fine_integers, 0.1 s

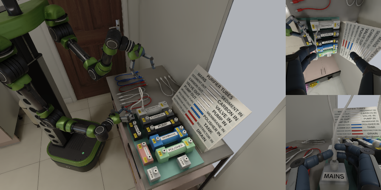R 649 -64 941, 79 60 12, 60 -80 7, 4, tips 0 -9 125, 12 11 131, -12 13 132. L 715 5 1225, 44 -7 -89, 80 48 36, 86, tips 0 52 146, 12 -51 146, -12 -51 147. Base. Camera 870 -717 1757, -16 70 -70, 97 23 1
64903,-6350,94118,-17223,-6495,-19883,362,0,-903,12504,1151,1076,13130,-1152,1263,13202,71491,497,122528,13910,23145,2371,8641,0,5211,14560,1151,-5147,14644,-1151,-5132,14652,0,0,0

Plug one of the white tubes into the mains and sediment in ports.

64842,-6380,92826,-17262,-6485,-19842,0,0,799,11304,1151,-773,11878,-1152,-735,11852,71543,496,122470,13914,23151,2367,8650,0,5169,14578,1152,-5109,14646,-1151,-5102,14653,-22,-1,-1
